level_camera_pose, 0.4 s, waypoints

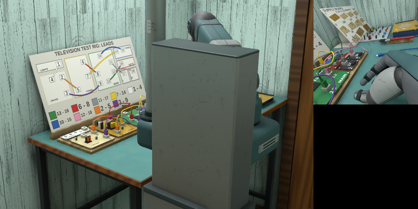R 56 642 1768, -65 56 51, 61 0 79, 6, tips 15 31 124, 16 60 126, 6 44 74. Base. Camera 698, 0 31 95, 100 0 0
R514660692435556551561500579006t500500500i500500500m500500500 B500500500

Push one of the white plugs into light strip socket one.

R516662693435556551562500578012t500498500i500507499
